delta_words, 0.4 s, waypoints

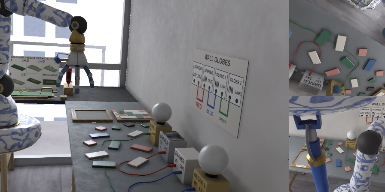R -263 284 1362, 0 100 0, -25 0 97, 142, tips 0 -82 147, 71 41 147, -71 41 147. Base. Camera 638, 2 22 98, 100 -8 0

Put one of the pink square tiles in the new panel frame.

R right 0 tipaway 0 B543577500
